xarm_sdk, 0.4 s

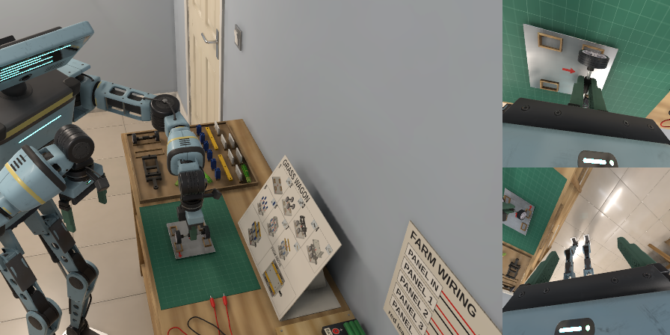R 458 -196 330, 0 0 -100, 0 -100 0, 110. L 582 106 55, 0 0 -100, 68 -73 0, 10. Base. Camera 1216 -944 1220, -32 74 -59, 91 42 5
right.set_servo_cartesian([458.4, -195.6, 330.1, -179.9, -0.1, -0.1])
right.set_gripper_position(850)
left.set_servo_cartesian([581.6, 106.1, 55.4, -179.9, 0.1, 42.7])
left.set_gripper_position(80)
base.move(0.0, 0.0, 0.0)

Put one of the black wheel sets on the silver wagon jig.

right.set_servo_cartesian([458.3, -195.6, 330.4, -179.9, -0.1, -0.1])
left.set_servo_cartesian([581.9, 106.5, 39.0, -179.9, 0.1, 42.7])
left.set_gripper_position(1)
